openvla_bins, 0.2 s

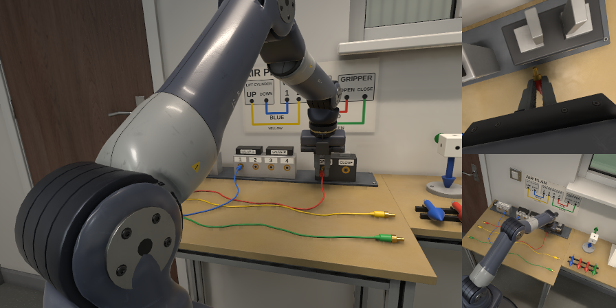R 259 49 793, 13 88 46, 95 2 -31, 13. Camera 318, -6 -97 -25

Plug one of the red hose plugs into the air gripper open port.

131 128 129 128 128 128 0
